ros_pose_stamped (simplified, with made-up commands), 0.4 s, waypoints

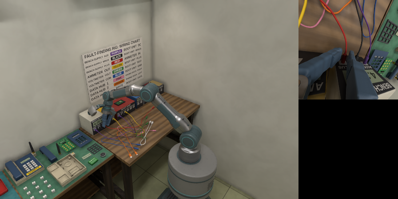R 690 216 58, 0 34 -94, 2 94 34, 19. Base. Camera -455 1008 1087, 56 -66 -51, -77 -64 -1
pose: {position: {x: 0.6900, y: 0.2158, z: 0.0577}, orientation: {x: -0.010, y: -0.985, z: -0.173, w: 0.003}}
gripper: {position: 0.0186}
base: {forward: 0.0000, left: 0.0000, turn_left: 0.000}

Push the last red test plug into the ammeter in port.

pose: {position: {x: 0.6794, y: 0.1914, z: 0.1027}, orientation: {x: -0.022, y: -0.984, z: -0.174, w: -0.001}}
gripper: {position: 0.0316}
